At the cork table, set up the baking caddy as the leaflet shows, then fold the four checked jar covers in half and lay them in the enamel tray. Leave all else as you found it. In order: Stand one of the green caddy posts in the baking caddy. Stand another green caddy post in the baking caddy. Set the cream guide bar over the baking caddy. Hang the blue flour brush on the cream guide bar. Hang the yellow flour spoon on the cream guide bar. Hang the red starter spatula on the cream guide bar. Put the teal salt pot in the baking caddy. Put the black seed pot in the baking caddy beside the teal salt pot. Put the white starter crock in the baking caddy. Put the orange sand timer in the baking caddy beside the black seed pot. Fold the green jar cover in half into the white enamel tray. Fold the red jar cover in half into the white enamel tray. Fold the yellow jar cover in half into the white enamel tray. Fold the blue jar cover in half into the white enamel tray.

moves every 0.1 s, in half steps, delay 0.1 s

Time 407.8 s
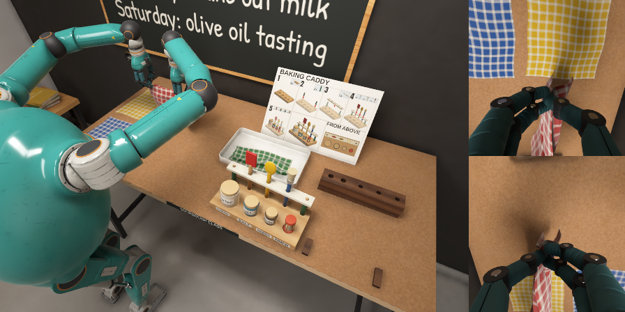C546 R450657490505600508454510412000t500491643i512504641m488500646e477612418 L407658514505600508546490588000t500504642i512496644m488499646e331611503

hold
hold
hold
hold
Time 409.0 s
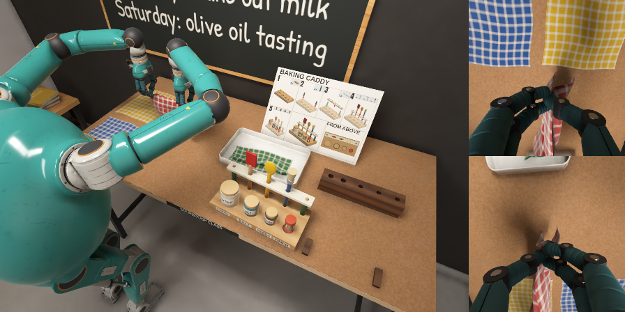C546 R455659472502600503453504412000t500491643i512504641m488500646e487614405 L412661496502600504547496588000t500504642i512496644m488499646e337612501

R516508439495500504500 L515508441494500502500
R514512443495500504500 L512512443494500502500
R506522455e516500462 L505522454
R497534470 L498534468
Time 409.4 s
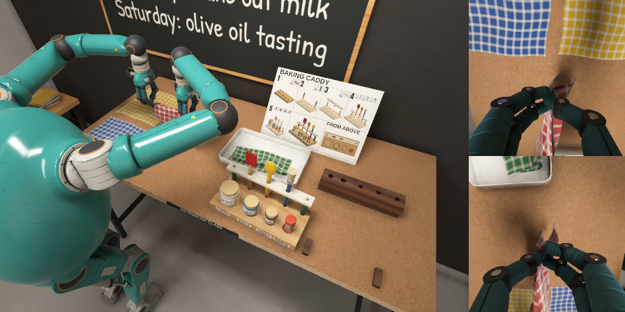C546 R458663460500600501453501412000t500491643i512504641m488500646e492614395 L415664484500600500547499589000t500504642i512496644m488499646e342614500

R491540479498500501500 L491540479
R491540485 L491542485
R493538491502500499500 L494538492502500499500
R498534497505500496500 L499534498503500498500
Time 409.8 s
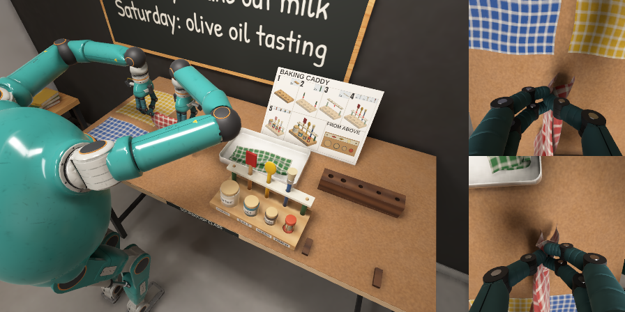C546 R456671457500600501453501412000t500491643i512504641m488500646e494617392 L413673480501600501546499589000t500504642i512496644m488499646e341618501

R504530505506500498500 L504530505505500496500
R508526514508500497500 L507528512506500495500
R513524520509500495500 L510524520509502495500
R515522526508500497500 L514520527508502497500
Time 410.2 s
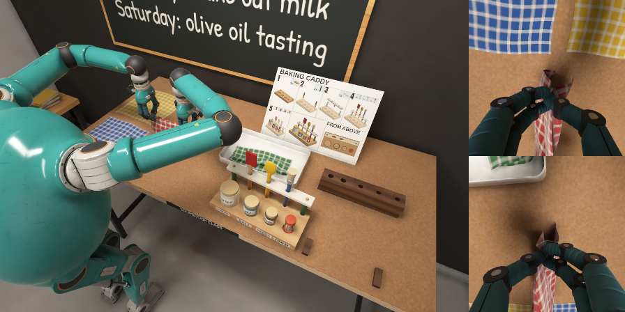C546 R458677459503600506453507412000t500491643i512504641m488500646e494620392 L415679483504600506547493588000t500504642i512496644m488499646e341621501

R516520528506500495500 L516520528506500495500
R515520529506500495500 L518520529508500494500
R516520528509500495500 L518518529509500495500
R516520528509500495500 L516520528508500497500
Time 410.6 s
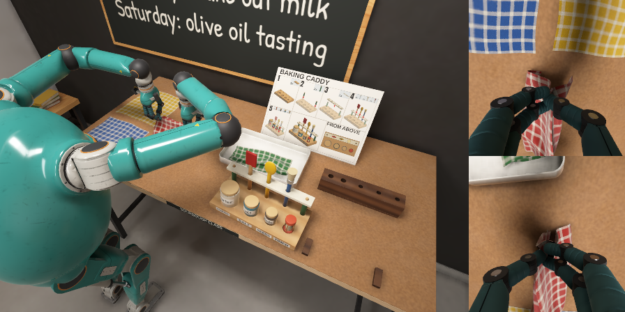C546 R462682466507599512454513412000t500491643i512504641m488500646e494623394 L419683490507599512546486588000t500504642i512496644m488499647e342623501

R518518529508500497500 L516520528506500495500
R516518528506500495500 L515518529506500495500
R512514521506500495500 L512514521505500496500
R506510511 L507508512504500499500
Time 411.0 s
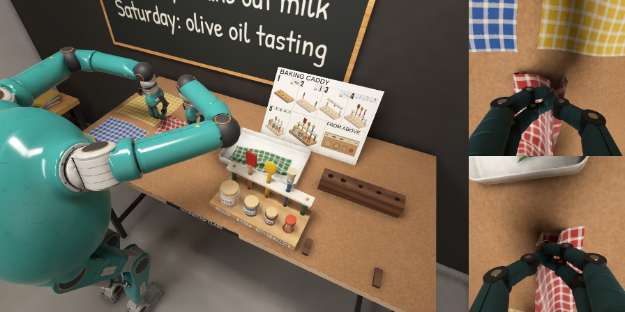C546 R465685472510598516454519413000t500491643i512504641m488500646e493626396 L422687495510598516546482587000t500504642i512496644m488499647e342625501

R504504505
L503500500502500499500
L500500500
hold
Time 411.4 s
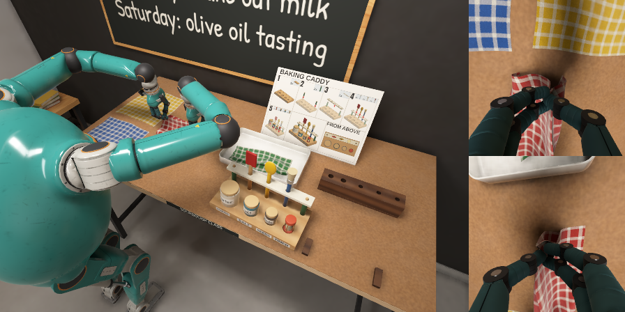C546 R466686472510598517454520413000t500491643i512504641m488500646e493626396 L422687496510598517546480587000t500504642i512496644m488499647e343625501

hold
hold
hold
hold
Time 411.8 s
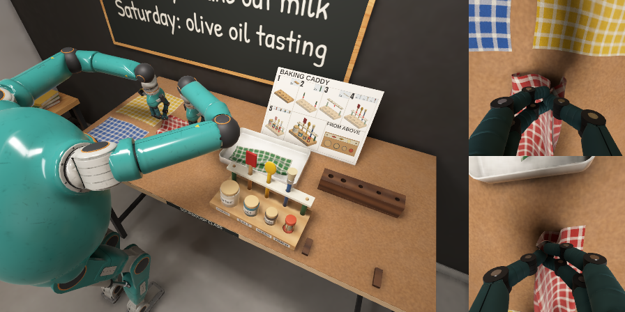C546 R465686472510598517454520413000t500491643i512504641m488500646e493626396 L422687496510598517546480587000t500504642i512496644m488499647e343625501

hold
hold
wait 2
R502496503502500499500 L504496505502500499500
R505492509505500496500 L506492508505500496500
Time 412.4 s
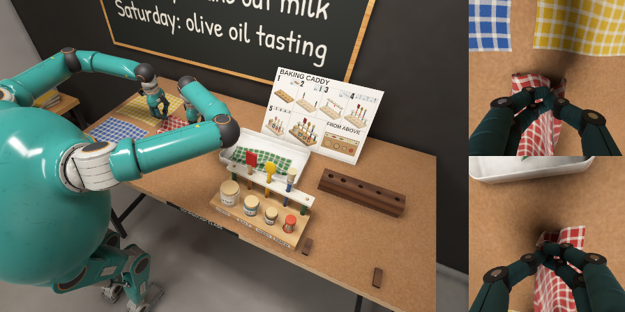C546 R466686472510598517454520413000t500491643i512504641m488500646e493626396 L422687496510598518546480587000t500504642i512496644m488499647e343625501

R509488515508500497500e498488501 L507486512508500497500
R510484520509500495500 L508482517509500495500
R513482520509500495500 L509482515509500495500
R509486518508500497500 L506488511506500495500
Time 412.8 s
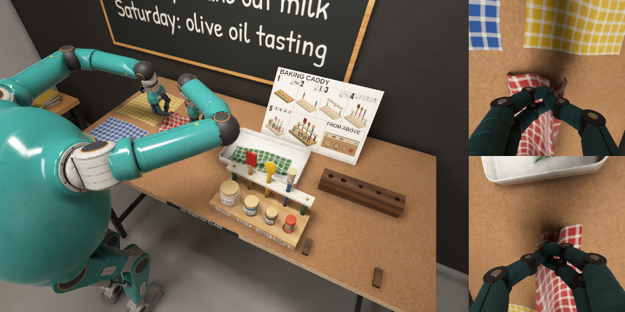C546 R468682476513596523455527415000t500491643i512504641m488500646e493624396 L424683499514596523545473585000t500504642i512496644m488499647e343623501

R505490509 L500496500503500498500
R498498497 L493504491498500501500i500515492
R493506488497500500500 L489510483495500504500
R490510480494500502500 L488510481495500504500
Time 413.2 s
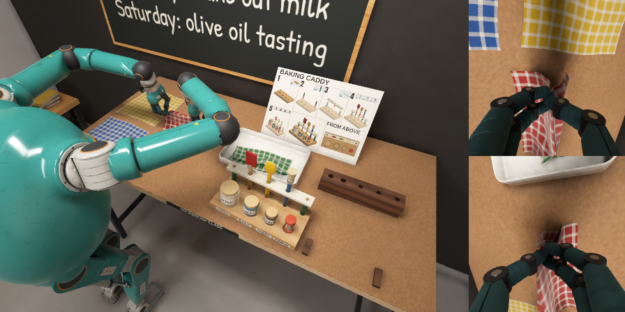C546 R468682476514596524455528415000t500491643i512504641m488500646e493623396 L423684498514596523545473585000t500504642i512496644m488499647e342623501

R488514479494500505500 L488514481495500504500
R490516480494500505500 L488518481492500503500
R487522480492500503500 L490522480491500505500
R487526480491500505500 L490524480492500503500
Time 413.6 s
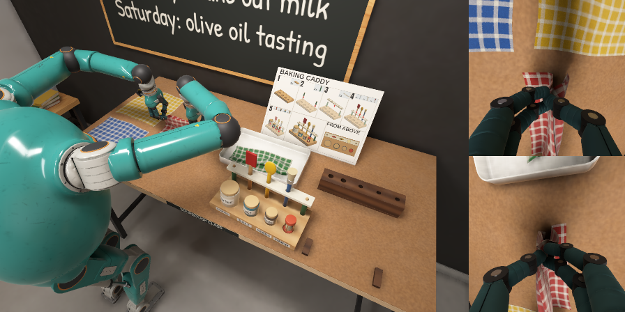C546 R465685472511597519455522414000t500491643i512504641m488500646e493625395 L421687493511598518546479586000t500504642i512496644m488499647e342625501

R488526479491500505500 L488526481494500505500
R490524480492500503500 L488526481492500506500
R490526480494500505500 L490524480491500505500
R488526479492500506500 L490524480492500503500e500508500
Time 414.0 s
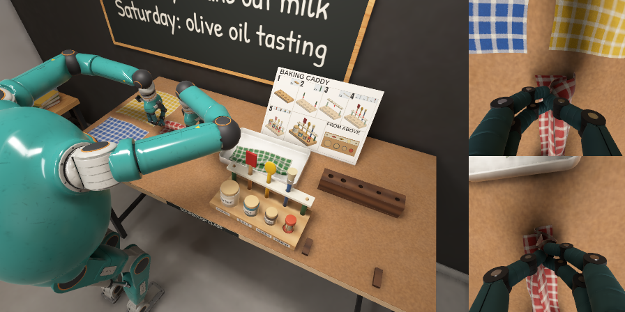C546 R463691467508599514454516413000t500491643i512504641m488500646e493627394 L418693489508599513546485587000t500504642i512496644m488499647e341629501

R488526479491500505500 L490524480492500503500
R488524481491500505500 L489522483492500506500
R489524483488500507500 L489522483488500507500
R492520486486500508500 L492520486488500507500
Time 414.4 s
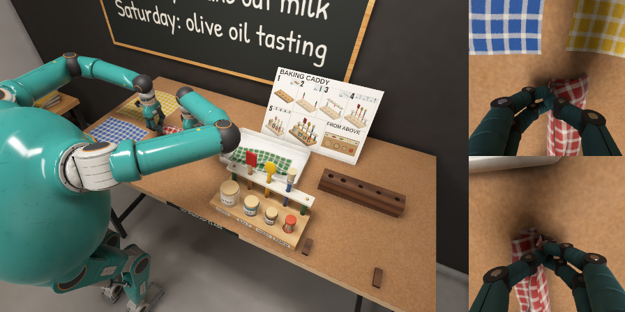C546 R460697463504600506453507412000t500491643i512504641m488500646e493630394 L416698485504600506547493588000t500504642i512496644m488499647e342631501

R494514489489500506500 L493516491489500506500
R495510491494500505500 L495510494491500505500
R496506495495500504500 L498504497495500504500
hold
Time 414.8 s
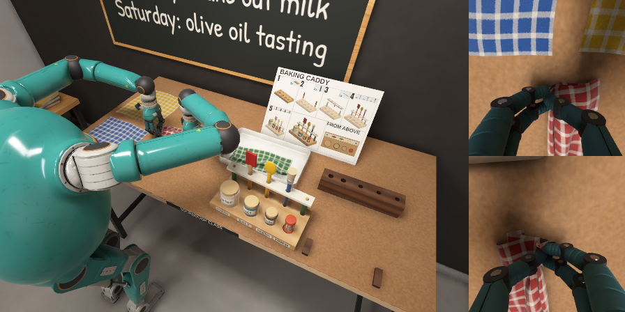C546 R459699461500600500453500412000t500491643i512504641m488500646e493631395 L415700483500600500547500588000t500504642i512496644m488499647e342633501

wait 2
Rt500519489i500496499m500481489 Lt500482489i500512494m500519489
Rt500508496i500504502m500496495 Lt500494496i500502498m500505495
Rt500494501i500512505m500513499 Lt500509502i500490502m500489499
Rt500489503i500514506m500519501 Lt500515503i500486503m500483500
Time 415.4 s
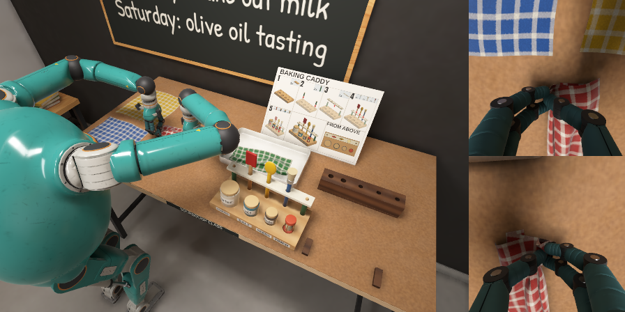C546 R459699461500600500453500412000t500492642i512508643m488503645e493631395 L415700483500600500547500588000t500505642i512493644m488497646e342633501

Rt500486504i500512504m500519501 Lt500517504i500486503m500482501
Rt500492502i500506502m500511501 Lt500510502i500492502m500489501
Rm500504500 Lt500503501i500498501m500496501
hold
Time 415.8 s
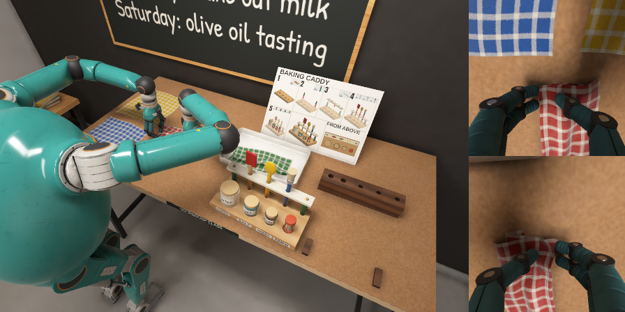C546 R459699461500600500453500412023t500479646i512519647m488520646e493631395 L415700483500600500547500588021t500520646i512482647m488481647e342633501

Rm500499500 Li500501500m500501500
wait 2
R500498500 L500496500
R500492500 L500492500
R501482502 L500482500
R501476502 L501476502
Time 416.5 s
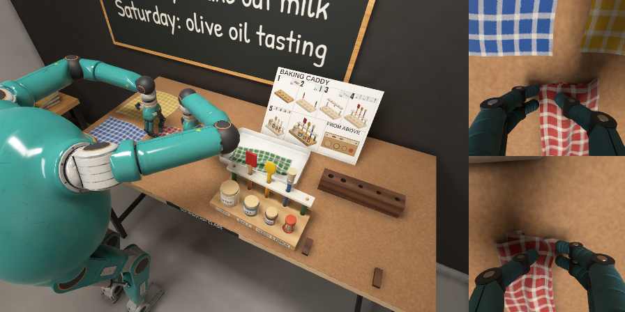C546 R459698461500600500453500412023t500479646i512519647m488519646e493631395 L415699483500600500547500588021t500519646i512482647m488482647e342632501

R501474502 L501472502
R502474503t500504500i500496500m500496500 L501474502t500497500i500503500m500503500
R505478509t500504499i500496499m500498500 L505476509t500495499i500504499m500504499
R508482517t500513495i500490496m500491497 L512480519t500497500i500503500m500503500
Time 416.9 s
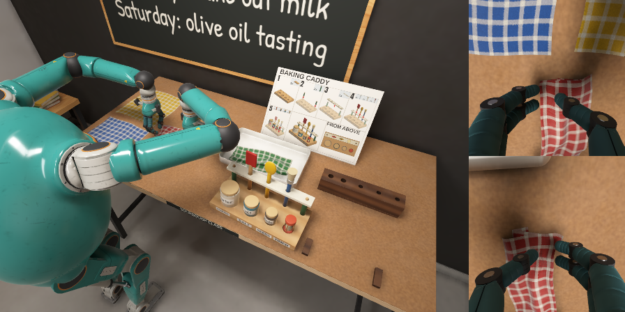C546 R459692462500600500453500412019t500481646i512518647m488517646e493628396 L415693484500600500547500588018t500518646i512483647m488483647e342629501

R512486526t500503499i500497499m500498499 L518486527t500499500
R516490531t500509497i500493498m500493498e492490519 L520492530
R516496531t500498502i500502501m500501501 L522496531
R516500531t500504499i500497499m500496499 L520500530
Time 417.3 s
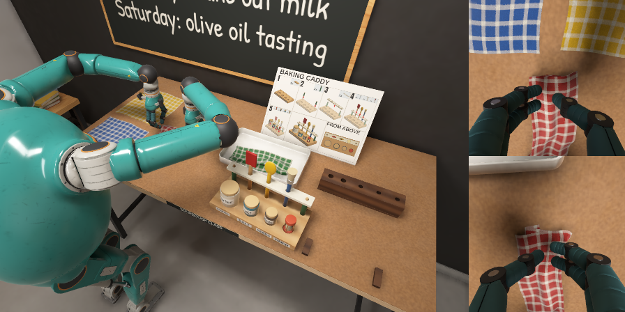C546 R462689467499600500453500412005t500490643i512511645m488512645e491627399 L419691490500600500547501588014t500516646i512485647m488485647e345628500

R516508531t500494503i500504502m500504502 L520508530
R515514529 L519514528
R512516529 L519516528
R512516526 L518514527
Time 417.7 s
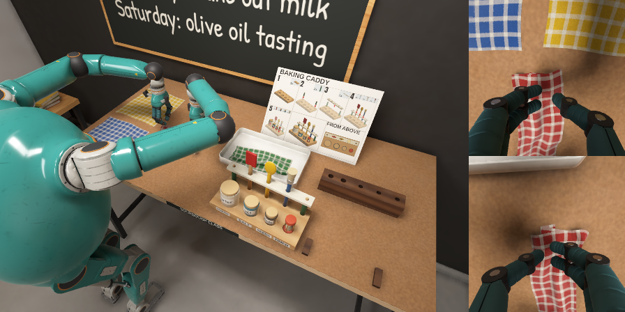C546 R465691474499600500453499412012t500485645i512514646m488514646e489629404 L423693496500600499547501588014t500516646i512485647m488485647e349629498

R509512518 L513510517
R506508511i500501500 L507506512
R502502506
L501502502
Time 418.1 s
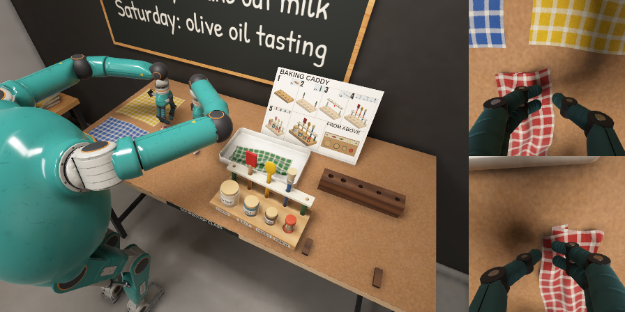C546 R467693477499600500453499412014t500484646i512515647m488515647e487630406 L426694500500600500547501588014t500516646i512485647m488485647e351630497

hold
hold
R499506506503500498500 L501506502503500498500
R499512508506500495500 L502512506506500495500
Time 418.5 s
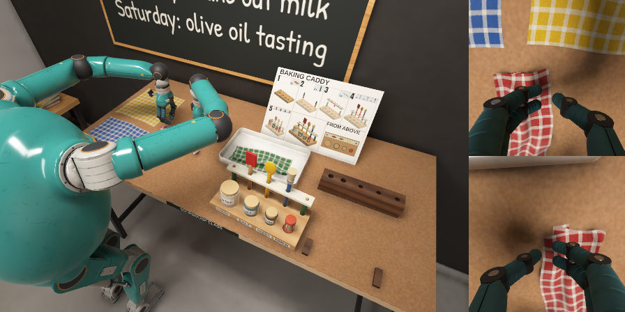C546 R467694478500600501453501412014t500484646i512515647m488515647e487630406 L426695500500600501547499588014t500516646i512485647m488485647e351631497

R497518512509500495500 L503518508511500494500
R497520515511500494500 L505520509512500493500
R497520515511500494500 L503520508511500494500
R499518511509500495500 L502518506506500495500
